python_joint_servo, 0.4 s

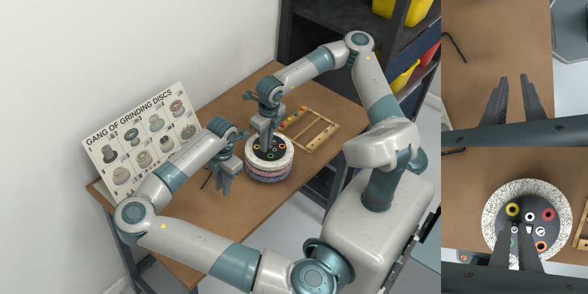R joints 107 45 -100 122 -80 85 -100, 505 -207 130, 0 0 -100, -8 -100 0, 12. L joints 96 23 -83 115 98 -96 -1, 493 39 147, 0 0 -100, -100 7 0, 22. Torso joints 660. Base. Camera -75 694 1275, 45 -51 -73, -77 -64 -2
right.servo_j([1.864, 0.792, -1.754, 2.130, -1.389, 1.489, -1.753])
right.gripper.move(0.012)
left.servo_j([1.667, 0.399, -1.453, 2.013, 1.715, -1.671, -0.018])
left.gripper.move(0.022)
torso.move(0.660)
base.move(0.000, 0.000, 0.000)

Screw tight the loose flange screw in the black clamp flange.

right.servo_j([1.917, 0.780, -1.825, 2.123, -1.366, 1.443, -0.733])
right.gripper.move(0.000)
